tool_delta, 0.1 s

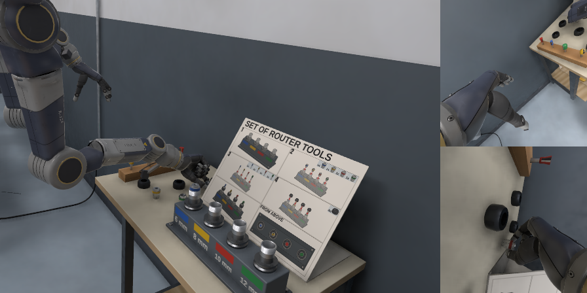R 9 502 1009, 77 61 -16, 20 0 98, 9, tips 15 28 124, 15 62 125, 6 44 67, -10 40 59, -21 39 54. L -456 310 1253, 0 100 0, -89 0 -45, 96, tips 15 12 123, 21 -106 124, 4 -106 125, -13 -107 122, -28 -104 102. Base. Camera 529, 4 34 94, 99 -11 0

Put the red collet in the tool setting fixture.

R490498490500500500491t501515496i502487496m500500498r500501498l500501498 L500500500 B500500500
